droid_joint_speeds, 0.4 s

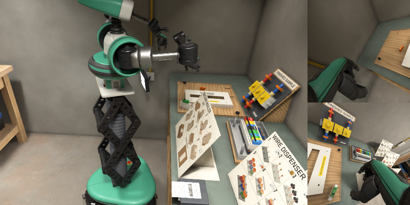R joints 97 26 -91 104 68 -115 128, 457 -88 303, 0 0 -100, 55 -84 -1, 37, tips 15 12 124, 15 83 125, 6 43 74, -10 40 66, -22 39 60. L joints -15 118 23 133 75 -75 95, 403 290 338, 1 -1 -100, -83 -56 0, 38, tips 15 -10 124, 16 -83 126, 7 -44 74, -10 -41 66, -21 -39 59. Torso joints 391. Base. Camera -242 -1280 826, 31 82 -49, 94 -34 3

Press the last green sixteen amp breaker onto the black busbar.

[0.00, -0.01, 0.00, 0.00, 0.00, 0.00, 0.00, 0.62, 0.000, 0.000, 0.000, 0.000, 0.000, 0.000, 0.000, 0.000, 0.000, 0.000, 0.000, 0.000, 0.000, 0.000, 0.000, 0.01, -0.01, -0.01, 0.00, -0.01, 0.00, -0.01, 0.61, 0.000, 0.000, 0.000, 0.000, 0.000, 0.000, 0.000, 0.000, 0.000, 0.000, 0.000, 0.000, 0.000, 0.000, 0.000, 0.000, -0.001, -0.001, 0.239]
